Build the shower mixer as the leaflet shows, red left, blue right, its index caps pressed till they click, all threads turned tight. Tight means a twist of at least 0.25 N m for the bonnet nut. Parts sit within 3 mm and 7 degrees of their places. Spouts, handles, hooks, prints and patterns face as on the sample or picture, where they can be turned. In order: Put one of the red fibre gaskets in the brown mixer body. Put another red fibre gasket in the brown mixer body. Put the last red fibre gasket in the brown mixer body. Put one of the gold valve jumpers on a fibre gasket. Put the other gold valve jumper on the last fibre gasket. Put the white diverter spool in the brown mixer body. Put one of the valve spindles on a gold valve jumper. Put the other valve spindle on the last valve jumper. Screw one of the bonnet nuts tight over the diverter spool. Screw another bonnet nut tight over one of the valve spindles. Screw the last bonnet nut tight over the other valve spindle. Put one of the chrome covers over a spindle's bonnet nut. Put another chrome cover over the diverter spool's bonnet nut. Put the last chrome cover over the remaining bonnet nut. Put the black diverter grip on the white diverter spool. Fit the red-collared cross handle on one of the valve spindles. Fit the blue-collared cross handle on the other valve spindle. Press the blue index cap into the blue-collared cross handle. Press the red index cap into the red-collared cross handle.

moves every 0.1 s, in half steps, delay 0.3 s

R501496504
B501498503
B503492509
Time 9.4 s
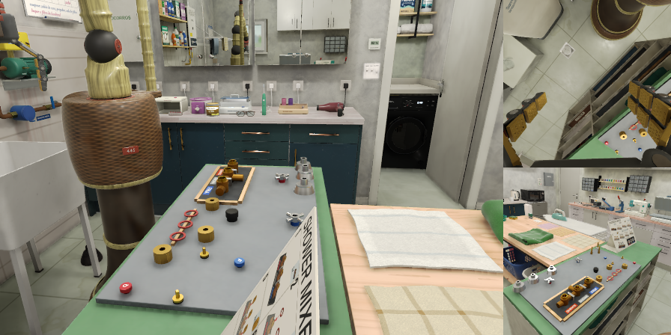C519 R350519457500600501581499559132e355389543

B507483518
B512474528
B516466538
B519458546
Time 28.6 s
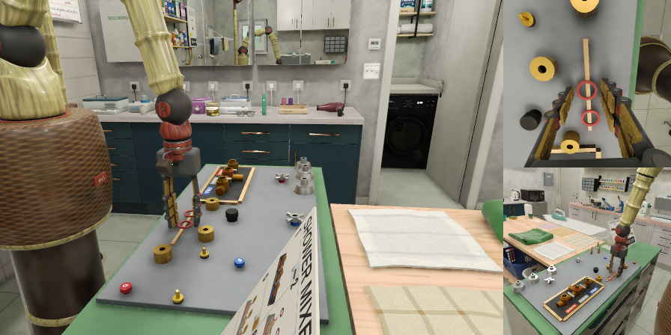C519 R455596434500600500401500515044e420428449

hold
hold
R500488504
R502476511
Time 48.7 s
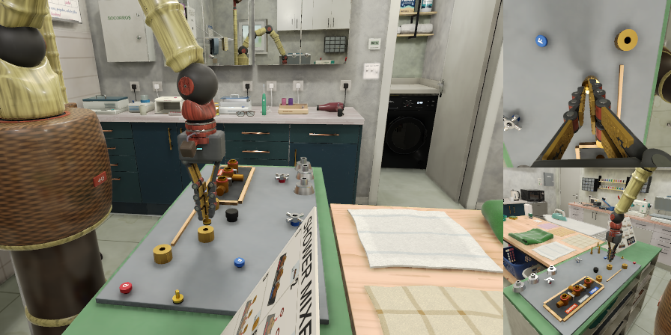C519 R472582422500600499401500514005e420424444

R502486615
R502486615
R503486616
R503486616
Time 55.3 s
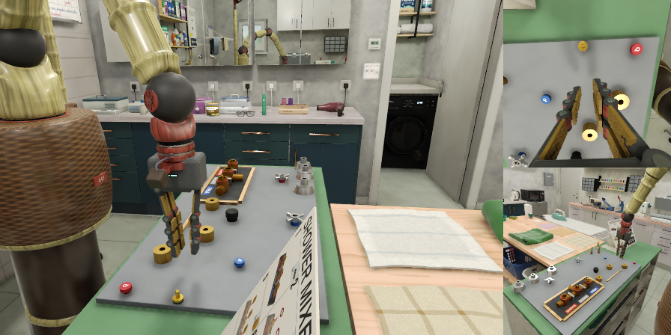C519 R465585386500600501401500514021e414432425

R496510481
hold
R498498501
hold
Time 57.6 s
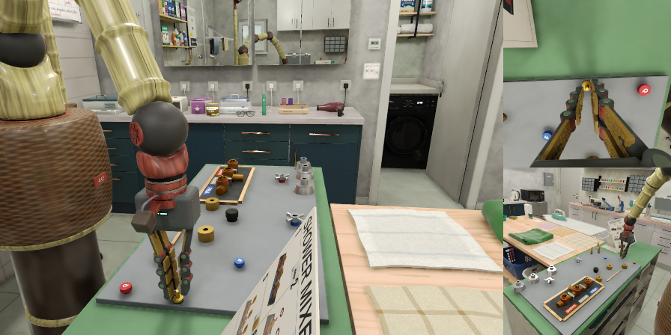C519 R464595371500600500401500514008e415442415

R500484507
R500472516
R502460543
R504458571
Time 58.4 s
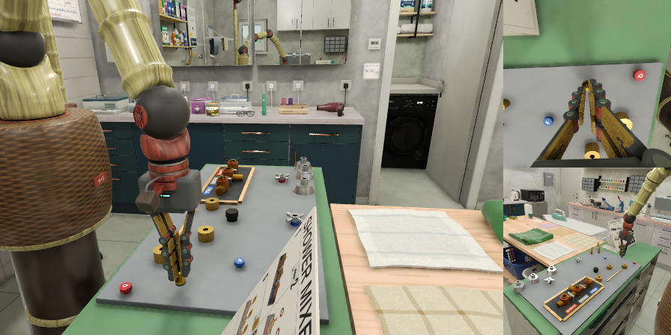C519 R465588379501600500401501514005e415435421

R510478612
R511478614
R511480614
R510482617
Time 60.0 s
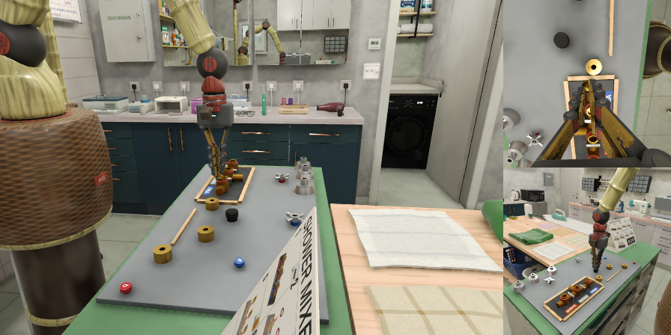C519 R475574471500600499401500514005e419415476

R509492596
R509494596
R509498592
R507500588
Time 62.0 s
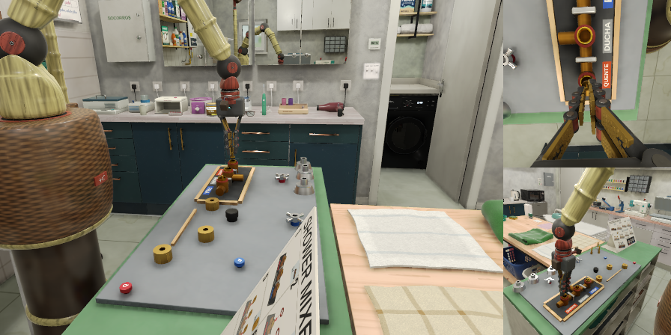C519 R481579530500600500401500514005e423423509

R497496499
hold
R497500499
R498508497
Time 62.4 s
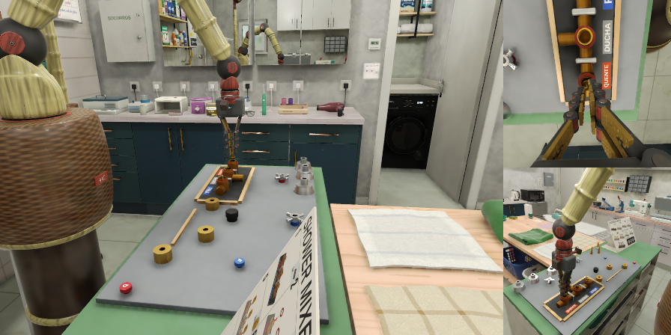C519 R481579529500600500401500514005e422423509

R498516497
R498520497
R497520499
R497516499
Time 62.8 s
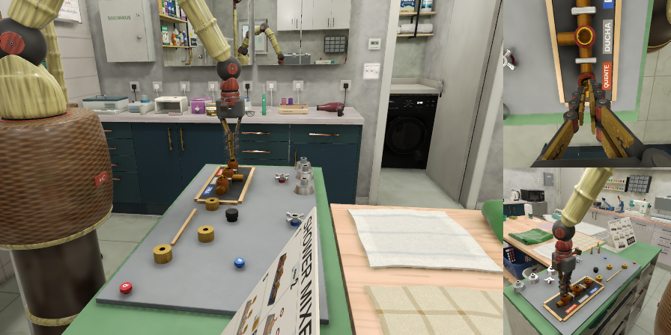C519 R481580529500600500401500514005e423424509

R497510499
hold
hold
R496500498500500500510
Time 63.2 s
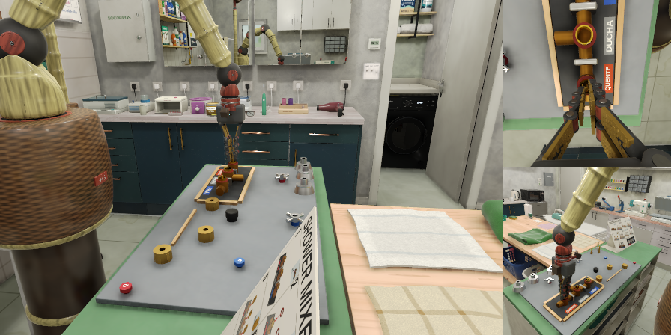C519 R481584529500600500401500514005e425427510

hold
hold
hold
hold
R496500498
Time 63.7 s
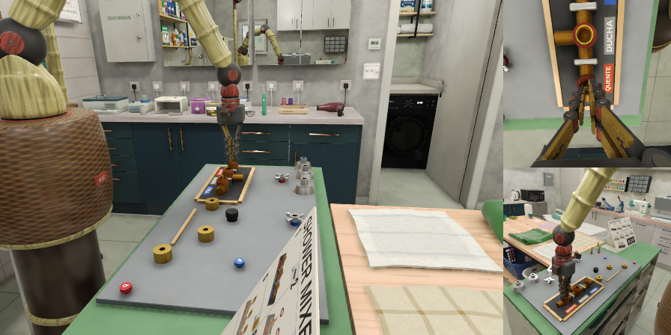C519 R481584529500600499401500514005e425427510

hold
hold
hold
hold
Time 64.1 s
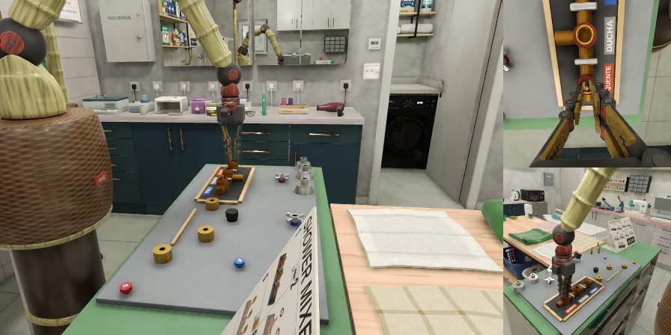C519 R481584529500600499401500514015e425427510

R496490498
R498476492500500500511
R504460467500498500500
R511454438499494498500
R520464410499492498500
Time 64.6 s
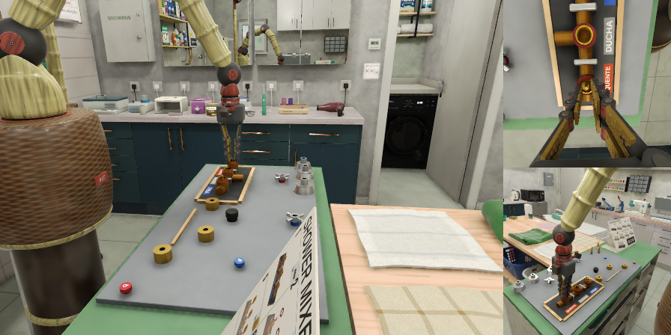C519 R481584529500600499401500514016e425427510

R522478395497490499500
R525490388497490499500
R528492389497490499500
R526494390497490499500
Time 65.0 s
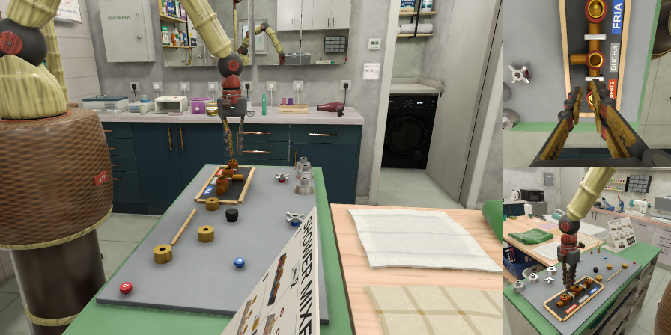C519 R484576516501600499401501510020e423421502

R526494390496490500500
R524494389495490499500
R524494389496490498500
R523496387496490498500
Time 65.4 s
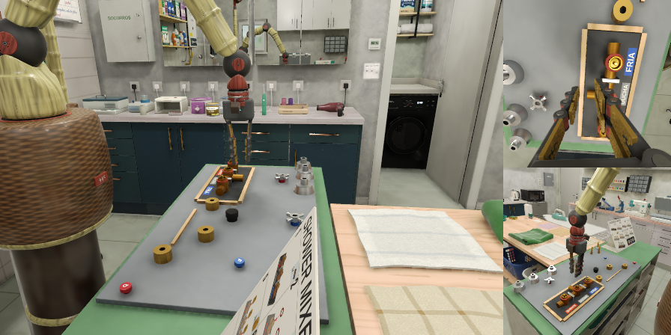C519 R490576493501600498400501503027e425421490

R524496386496490500500
R525494388496490500500
R526494390496490498500
R526496390496490498500
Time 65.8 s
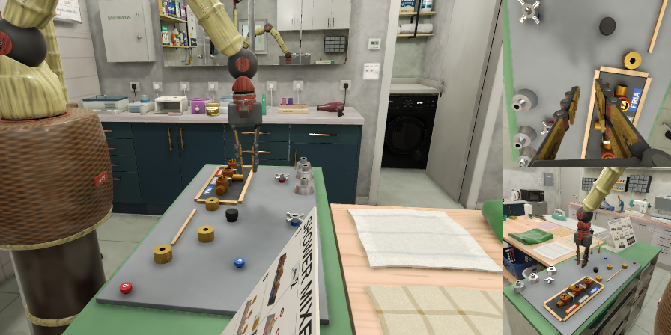C519 R495575470502600496400501495027e427423478

R525494388496490500500
R525494388496490500500
R525494388495490499500
R524496389496490498500
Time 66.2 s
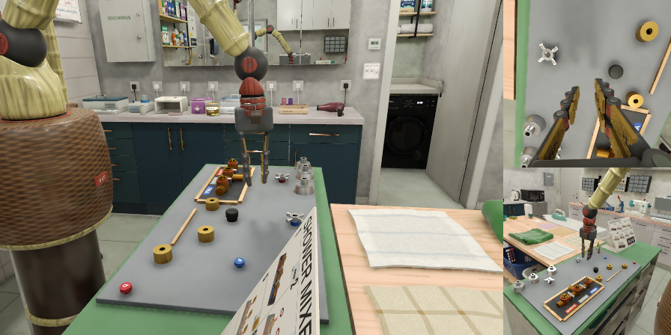C519 R501575448502600495401502488027e429426466

R525494391496490498500
R526492390496490500500
R525494391496490500500
R525494391496490500500
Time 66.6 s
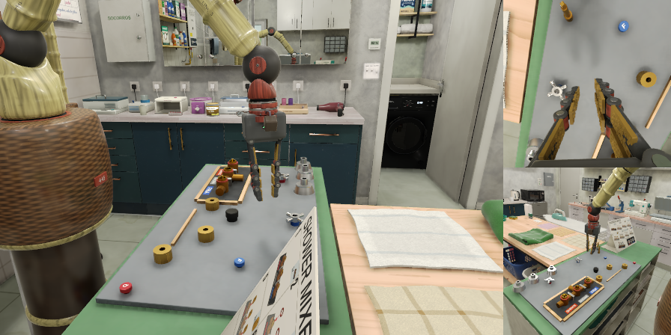C519 R507574425503600493402502481027e431431454

R523496392496490498500
R525494391496490498500
R523494392495490499500
R525494395496490500500
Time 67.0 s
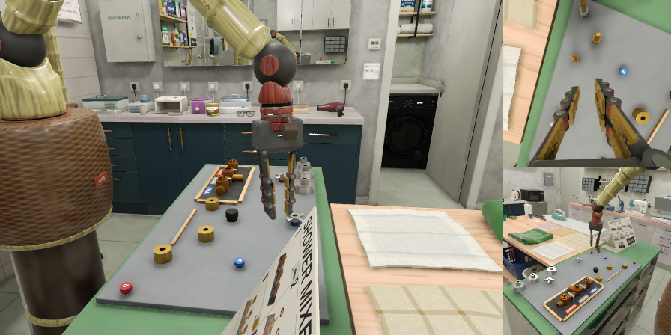C519 R513574402503600492404500474027e433439443

R524498405496490500500
R518502420497492499500
R514504436496494498500
R507506461
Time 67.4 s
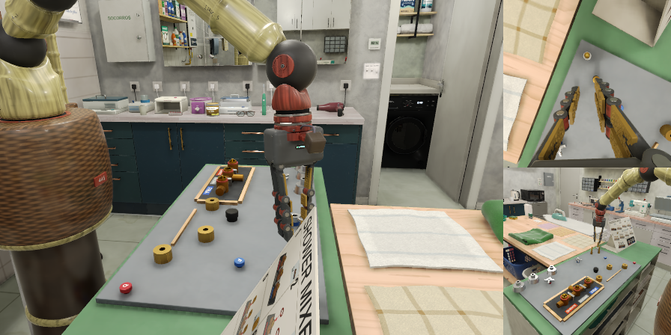C519 R518574379503599490406500467027e434450432

R502506480
R500504496
hold
R498496504
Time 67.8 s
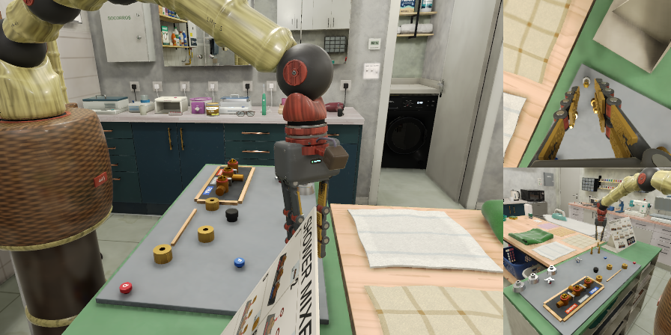C519 R521576367504599490407500463027e436460425

hold
hold
hold
R496496505
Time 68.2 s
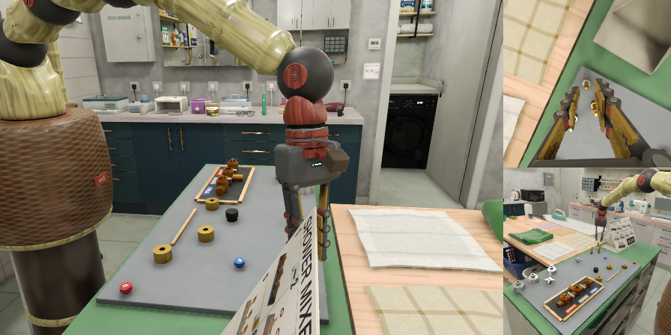C519 R522576367505599489407500463027e436462425

R497496506
Re510512501
hold
hold
hold
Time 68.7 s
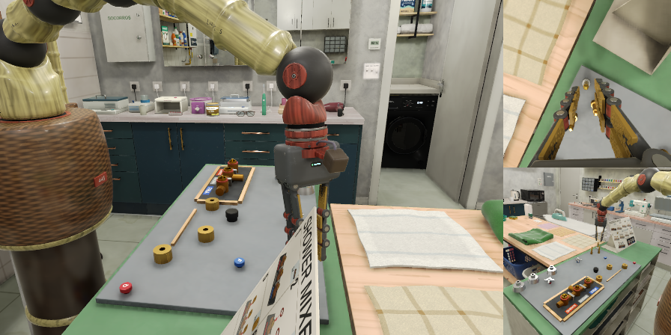C519 R521576367505599489407500463027e436462425

R499502503
R501512502
R501528502
R501540502
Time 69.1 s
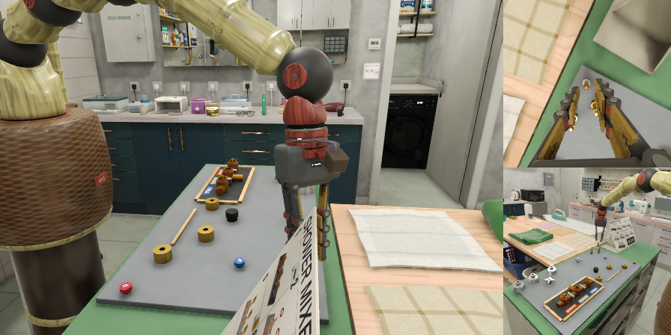C519 R521576367505599489407500463027e436461425

R498544501
R497538502500498500473
R497526502
R498514504
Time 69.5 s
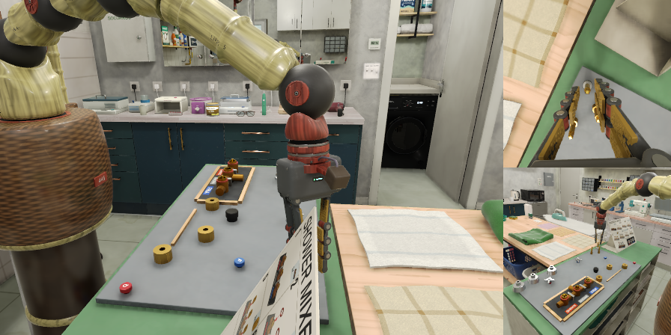C519 R522584367504599489407500463027e437466424

R498504504
hold
hold
hold
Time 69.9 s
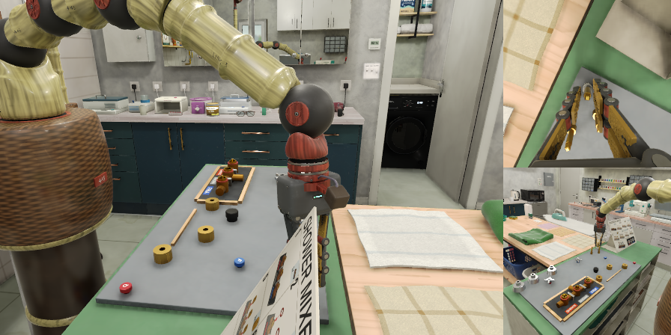C519 R522589367504599489407500462018e438472423

hold
hold
R496484505
R496466505
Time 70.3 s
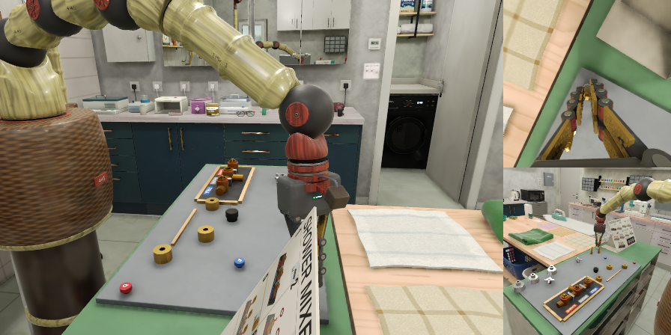C519 R522589367504599489407500462010e438472423

R495438512497502499500
R491416524
R482410549500504500500
R474420571
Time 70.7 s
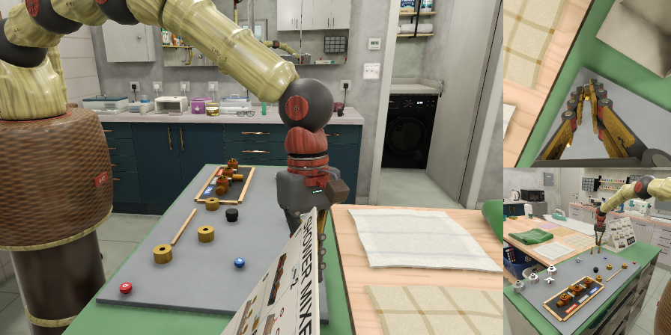C519 R522586367505599489407500463009e438469424

R468448592501506502500
R466472605501508502500
R466494612501508502500
R466498612501508502500
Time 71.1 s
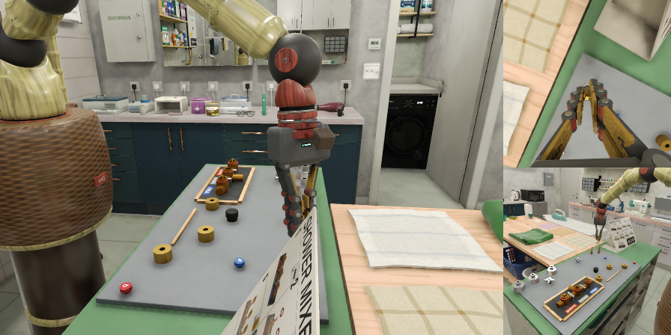C519 R519570377505599488406501465009e434451430

R463500612503506501500
R462498610502506499500
R462498610502508499500
R463498612501508502500
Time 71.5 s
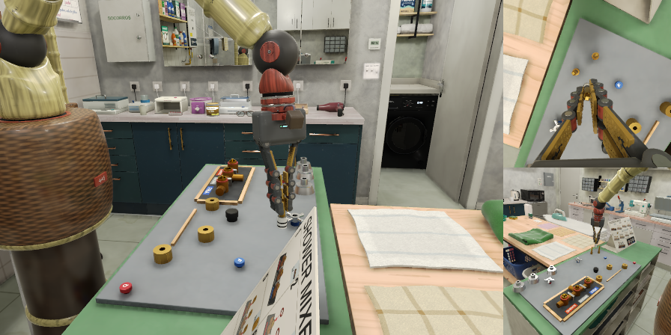C519 R512569400504599488404500470009e432436441

R465498611501508502500
R465500611501508502500
R465500611502508499500
R464500609502506499500
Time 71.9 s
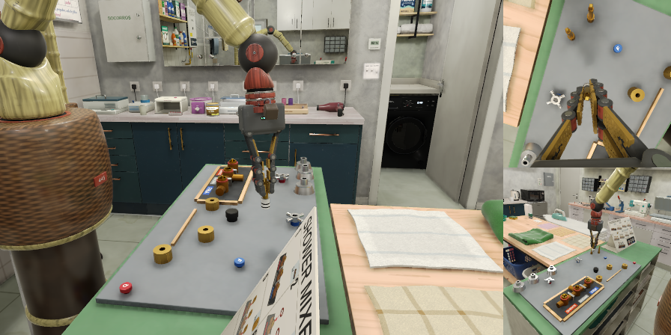C519 R504569422504599487403500475009e429427453

R464498609503506501500
R463498607503508501500
R464498606503508501500
R463500607500508500500
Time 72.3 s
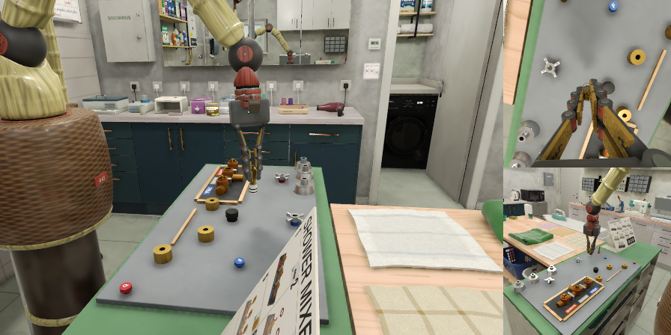C519 R497569445504599487402501480009e426421465

R465500608500508500500
R464500609503508501500
R463498607503506501500
R463498604502506499500
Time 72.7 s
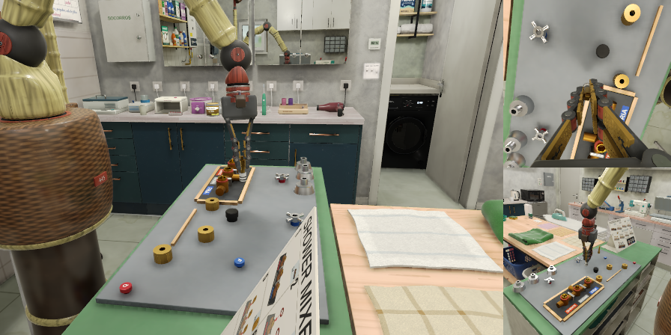C519 R490570468503599487401501486009e423418477

R466500601502508499500
R466504596503508501500
R474504582503506501500
R478506566503504501500
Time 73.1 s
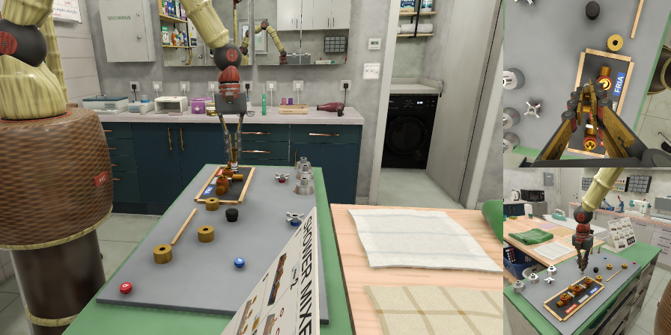C519 R483570490503599486400502491009e420416489

R486510540
R490510519
R496504505
hold
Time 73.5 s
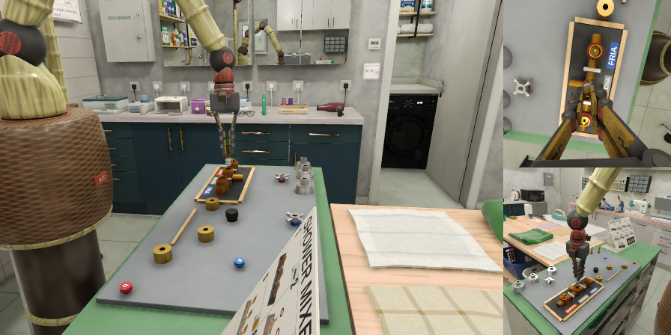C519 R478572506502599487400501495009e418416499

R497496499
hold
hold
hold
